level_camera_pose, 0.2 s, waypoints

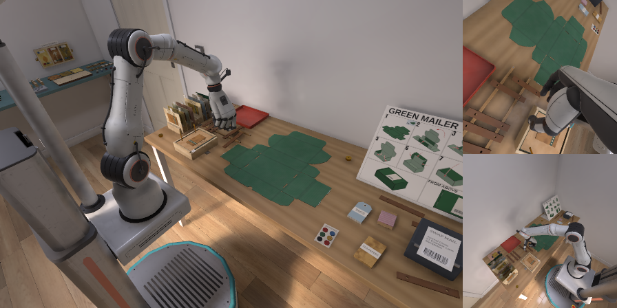R -117 643 1094, -34 89 30, 61 45 -65, 36, tips 22 22 174, 24 97 157, 9 62 105, -14 58 93, -30 55 85. Base. Camera 749, -6 60 80, 99 10 0
R471661524466589530561545435036t500500500i500500500m500500500r500500500l500500500 B500500500

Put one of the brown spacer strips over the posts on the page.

R473666528476595521566532432025t501511482i500496499
